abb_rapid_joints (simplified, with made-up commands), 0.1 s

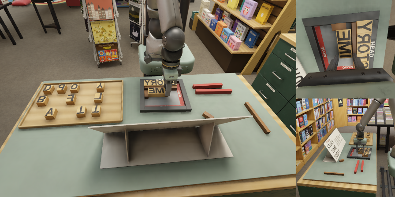R joints 42 16 44 135 -20 34 -69, 383 -9 46, 0 0 -100, -100 6 0, 45. Torso joints 518. Camera 896 -152 498, -71 8 -70, 10 100 2
MoveAbsJ [41.6,16.0,43.7,135.3,-19.5,34.3,-69.4], v10, fine, tool0;
g_MoveTo 44.9;
Set_torso [517.6];

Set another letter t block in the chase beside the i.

MoveAbsJ [42.3,15.3,44.3,135.2,-18.5,34.9,-70.4], v30, fine, tool0;
